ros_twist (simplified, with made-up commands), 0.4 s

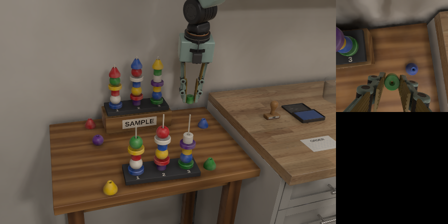R 895 249 156, 12 -3 -99, -26 -97 -1, 32. Base. Camera -197 729 720, 83 -30 -47, -31 -95 5

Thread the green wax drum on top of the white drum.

twist: {linear: {x: -0.185, y: 0.079, z: 0.140}, angular: {x: 0.01, y: 0.00, z: 0.20}}
gripper: {position: 0.024}
cmd_vel: {linear: {x: 0.000, y: 0.000}, angular: {z: 0.000}}
